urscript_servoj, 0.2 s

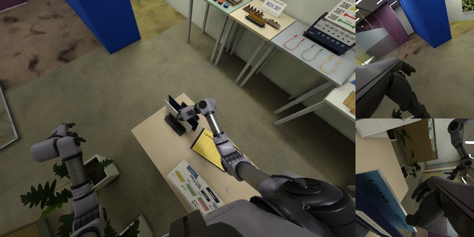R joints 10 7 91 55 -81 -123, 513 -172 1042, 59 22 -78, -35 94 0, 40, tips 15 20 124, 23 75 125, 5 74 125, -11 40 66, -27 37 59. L joints 14 23 96 10 -68 27, 575 432 1166, 14 -6 -99, -92 -39 -11, 96, tips 15 12 123, 26 -105 124, 5 -106 125, -16 -106 122, -40 -102 103. Torso joints 733. Base. Camera 212 -21 1820, 34 -14 -93, -37 -93 0
servoj([0.1687, 0.1183, 1.5813, 0.9621, -1.4207, -2.1474]) # right
rq_move(149) # right
set_thumb([0.015, 0.020, 0.124]) # right
set_index([0.023, 0.075, 0.125]) # right
set_middle([0.005, 0.074, 0.125]) # right
set_ring([-0.011, 0.040, 0.066]) # right
set_little([-0.027, 0.037, 0.059]) # right
servoj([0.2529, 0.3955, 1.6673, 0.1763, -1.1881, 0.4764]) # left
rq_move(0) # left
set_thumb([0.015, 0.012, 0.123]) # left
set_index([0.026, -0.105, 0.124]) # left
set_middle([0.005, -0.106, 0.125]) # left
set_ring([-0.016, -0.106, 0.122]) # left
set_little([-0.040, -0.102, 0.103]) # left
set_torso([0.733])
set_base([0.000, 0.000, 0.0000])

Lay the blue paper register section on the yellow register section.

servoj([0.2486, 0.0820, 1.4952, 0.8783, -1.5023, -2.0806]) # right
rq_move(169) # right
set_thumb([0.015, 0.025, 0.124]) # right
set_index([0.023, 0.071, 0.125]) # right
set_middle([0.005, 0.069, 0.125]) # right
set_little([-0.027, 0.038, 0.060]) # right
set_base([0.000, 0.000, -0.0001])
